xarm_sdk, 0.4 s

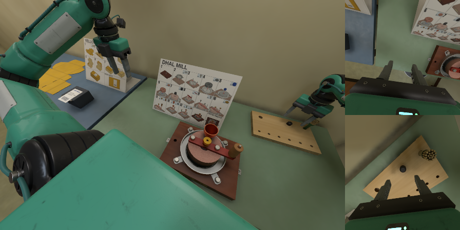R 775 -275 80, -1 0 -100, -33 -94 0, 67. L 368 460 300, 0 0 -100, 17 -99 0, 53. Base. Camera 119 44 548, 53 36 -76, 56 -83 0
right.set_servo_cartesian([775.2, -275.0, 80.1, 179.8, 0.5, -19.2])
right.set_gripper_position(520)
left.set_servo_cartesian([367.8, 460.0, 300.3, 179.8, -0.1, 9.9])
left.set_gripper_position(413)
base.move(0.0, 0.0, 0.0)

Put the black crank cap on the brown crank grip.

right.set_servo_cartesian([789.2, -286.1, 73.1, 180.0, -0.2, -19.6])
left.set_servo_cartesian([367.4, 460.2, 300.3, 179.8, 0.0, 9.9])
base.move(-0.1, 0.1, 0.0)
